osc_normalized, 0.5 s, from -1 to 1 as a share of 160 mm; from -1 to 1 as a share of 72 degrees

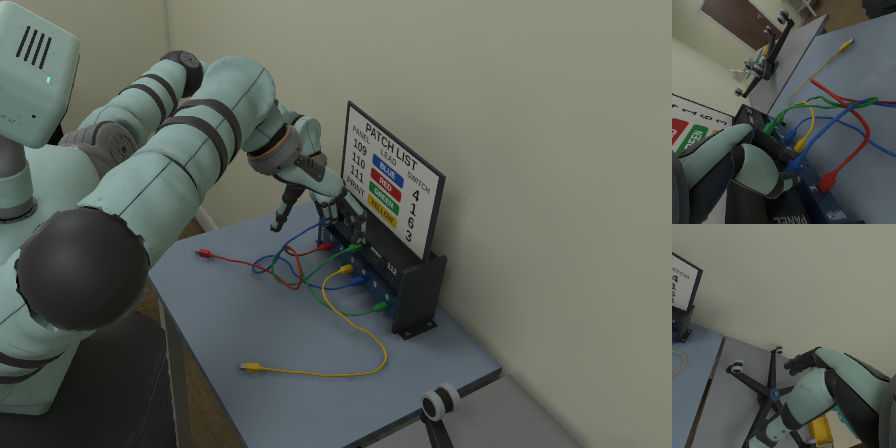R 405 -1 1309, 0 0 -100, 100 0 0, 81, tips 13 -10 103, 18 89 104, 3 90 105. L 412 538 920, 16 10 -98, -55 84 0, 8, tips 14 -29 104, 17 -50 106, 5 -49 105. Base. Camera 420 -664 1824, 1 80 -61, 100 4 8

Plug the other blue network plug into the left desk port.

[-0.002, 0.000, 0.001, 0.000, 0.000, 0.000, -1.00, 0.000, 0.000, 0.000, 0.000, 0.000, 0.000, 0.000, 0.000, 0.000, 0.018, 0.032, -0.001, 0.000, 0.000, 0.000, 1.00, -0.007, -0.001, -0.002, 0.002, -0.003, 0.000, 0.000, 0.000, 0.000, 0.000, 0.000, 0.000]
